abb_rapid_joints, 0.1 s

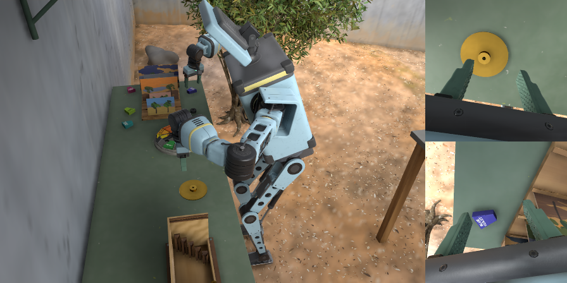R joints 98 96 -78 137 79 -89 -79, 319 -442 110, 9 -16 -98, 86 50 0, 74. L joints 118 64 -92 124 -86 91 -119, 405 289 142, 1 0 -100, 3 -100 0, 62. Torso joints 446. Base. Camera 400 1376 1071, -8 -79 -61, -99 11 -1
T_ROB_R: MoveAbsJ [97.6,95.9,-78.1,136.6,78.6,-89.4,-79.0], vmax, fine, tool0;
T_ROB_R: g_MoveTo 73.7;
T_ROB_L: MoveAbsJ [118.4,64.1,-92.3,123.8,-86.1,91.1,-118.6], vmax, fine, tool0;
T_ROB_L: g_MoveTo 61.7;
Set_torso [445.8];
Set_base [0.0,0.0,0.0];

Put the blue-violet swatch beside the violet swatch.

T_ROB_R: MoveAbsJ [94.5,101.4,-82.2,130.9,73.9,-79.4,-95.3], vmax, fine, tool0;
T_ROB_L: MoveAbsJ [118.6,64.1,-92.2,123.8,-86.1,91.3,-118.6], vmax, fine, tool0;
Set_base [0.1,0.0,0.0];
